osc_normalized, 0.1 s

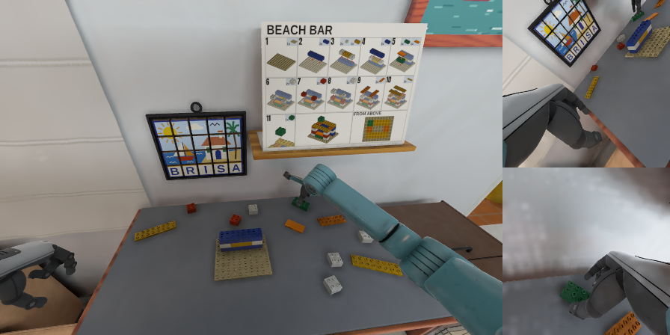R 613 -359 55, 21 15 -97, 60 -80 0, 34, tips 15 13 124, 15 80 125, 7 43 74. L 440 301 153, 0 0 -100, -91 42 0, 26, tips 15 -18 124, 15 -75 125, 6 -44 74. Base. Head -16 34. Camera 167 -24 547, 80 -23 -56, -28 -96 0

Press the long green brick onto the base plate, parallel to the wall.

[0.000, -0.002, -0.032, 0.000, 0.000, 0.000, 0.38, 0.000, 0.034, 0.000, 0.000, -0.032, 0.000, 0.000, 0.000, 0.000, 0.000, 0.000, 0.000, 0.000, 0.000, 0.000, 0.47, 0.000, 0.000, 0.000, 0.000, 0.000, 0.000, 0.000, 0.000, 0.000, 0.000, 0.000, 0.000, 0.000, 0.000]
